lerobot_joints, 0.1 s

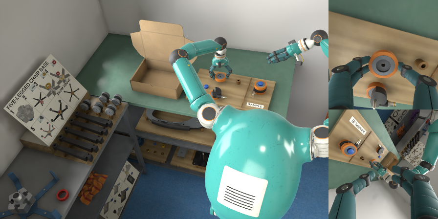R joints 119 50 -52 90 127 -71 -72, 473 82 293, -22 76 -61, -70 31 64, 36, tips 0 -27 146, 12 26 146, -12 26 147. L joints -32 132 53 92 -65 72 -47, 512 370 61, 0 -1 -100, 28 -96 1, 56, tips 0 38 145, 12 -35 146, -12 -36 147. Torso joints 340. Base. Camera -856 -173 1431, 55 39 -74, 46 -88 -12
{"right_j1.pos": 119.3, "right_j2.pos": 50.3, "right_j3.pos": -51.7, "right_j4.pos": 90.0, "right_j5.pos": 127.1, "right_j6.pos": -71.0, "right_j7.pos": -71.6, "right_grip.pos": 29, "right_thumb_x.pos": 0.0, "right_thumb_y.pos": -27.2, "right_thumb_z.pos": 145.6, "right_index_x.pos": 11.5, "right_index_y.pos": 26.5, "right_index_z.pos": 146.5, "right_middle_x.pos": -11.5, "right_middle_y.pos": 26.4, "right_middle_z.pos": 146.6, "left_j1.pos": -32.5, "left_j2.pos": 131.5, "left_j3.pos": 53.2, "left_j4.pos": 92.2, "left_j5.pos": -65.0, "left_j6.pos": 71.9, "left_j7.pos": -47.2, "left_grip.pos": 45, "left_thumb_x.pos": 0.0, "left_thumb_y.pos": 38.2, "left_thumb_z.pos": 145.2, "left_index_x.pos": 11.5, "left_index_y.pos": -35.0, "left_index_z.pos": 146.4, "left_middle_x.pos": -11.5, "left_middle_y.pos": -35.6, "left_middle_z.pos": 146.6, "t1.pos": 339.7, "forward.pos": 0.0, "left.pos": 0.0, "turn_left.pos": 0.0}

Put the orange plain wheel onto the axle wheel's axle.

{"right_j1.pos": 119.3, "right_j2.pos": 50.3, "right_j3.pos": -51.7, "right_j4.pos": 90.0, "right_j5.pos": 127.1, "right_j6.pos": -70.9, "right_j7.pos": -71.5, "right_grip.pos": 29, "right_thumb_x.pos": 0.0, "right_thumb_y.pos": -27.3, "right_thumb_z.pos": 145.6, "right_index_x.pos": 11.5, "right_index_y.pos": 26.3, "right_index_z.pos": 146.5, "right_middle_x.pos": -11.5, "right_middle_y.pos": 26.8, "right_middle_z.pos": 146.5, "left_j1.pos": -26.7, "left_j2.pos": 128.2, "left_j3.pos": 53.6, "left_j4.pos": 95.3, "left_j5.pos": -65.2, "left_j6.pos": 77.4, "left_j7.pos": -45.4, "left_grip.pos": 33, "left_thumb_x.pos": 0.0, "left_thumb_y.pos": 22.6, "left_thumb_z.pos": 142.3, "left_index_x.pos": 11.5, "left_index_y.pos": -23.2, "left_index_z.pos": 144.5, "left_middle_x.pos": -11.5, "left_middle_y.pos": -22.6, "left_middle_z.pos": 144.6, "t1.pos": 339.7, "forward.pos": 0.0, "left.pos": 0.0, "turn_left.pos": 0.0}
